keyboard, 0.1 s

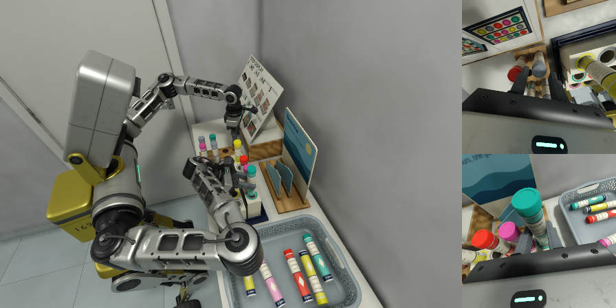R 25 581 440, 83 54 12, 14 0 -99, 28. L -22 611 736, 1 100 0, -26 0 -97, 40. Base. Camera 791, -5 70 71, 100 8 0

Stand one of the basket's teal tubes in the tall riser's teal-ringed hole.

R> f12 x28 L> f10
